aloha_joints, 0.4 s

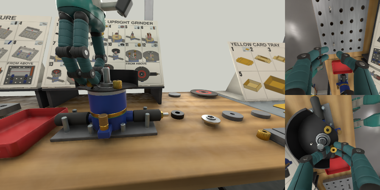R joints 121 32 -70 98 102 -93 -74, 405 68 127, -4 2 -100, -98 21 4, 9, tips 0 -13 146, 12 11 146, -12 13 147. L joints 114 118 -74 113 -69 99 14, 373 453 195, 0 0 -100, 98 -17 0, 19, tips 0 19 145, 12 -18 146, -12 -18 147. Torso joints 395. Base. Head -6 16. Camera 190 -10 148, 96 -10 -27, -11 -99 0
[1.994, 2.057, -1.296, 1.976, -1.203, 1.719, 0.237, 0.15, 0.000, 0.019, 0.145, 0.012, -0.018, 0.146, -0.012, -0.018, 0.147, 2.120, 0.553, -1.229, 1.708, 1.777, -1.629, -1.295, 0.07, 0.000, -0.013, 0.146, 0.012, 0.011, 0.146, -0.012, 0.013, 0.147, 0.395, 0.000, 0.000, 0.000, -0.107, 0.276]

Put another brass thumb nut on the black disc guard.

[1.994, 2.057, -1.295, 1.976, -1.203, 1.720, 0.238, 0.15, 0.000, 0.020, 0.145, 0.012, -0.019, 0.146, -0.012, -0.018, 0.147, 2.119, 0.555, -1.229, 1.710, 1.777, -1.631, -1.300, 0.12, 0.000, -0.016, 0.146, 0.012, 0.014, 0.146, -0.012, 0.016, 0.147, 0.395, 0.000, 0.000, 0.000, -0.108, 0.276]
